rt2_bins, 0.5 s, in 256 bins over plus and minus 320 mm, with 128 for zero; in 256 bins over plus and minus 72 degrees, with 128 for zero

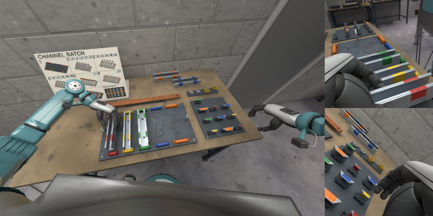R 400 -380 136, 13 3 -99, 95 26 14, 50, tips 15 14 124, 21 79 125, 4 79 125. L 357 275 68, -56 -15 -82, -26 96 0, 22, tips 14 -28 124, 20 -65 125, 4 -65 125. Base. Head 5 54. Camera 141 6 548, 58 5 -81, 8 -100 0

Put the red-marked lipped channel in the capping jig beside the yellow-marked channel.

0 128 128 128 128 128 128 122 128 128 128 128 128 128 128 128 128 128 128 120 129 130 129 234 128 128 128 128 128 128 128 128 128 128 128 128 128 128
